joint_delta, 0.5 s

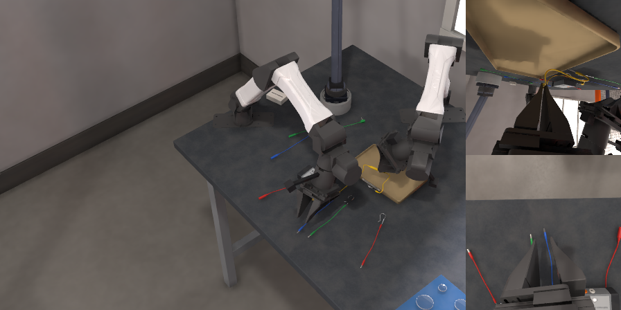R joints 35 40 74 60 113 -106, 507 -113 50, 30 -27 -91, -64 -77 1, 26. L joints 17 24 98 73 42 -112, 341 110 53, -39 -66 -65, 85 -52 2, 4. Camera 1558 -123 1343, -70 -11 -70, -6 99 -9

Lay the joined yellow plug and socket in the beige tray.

L487490573451509484496
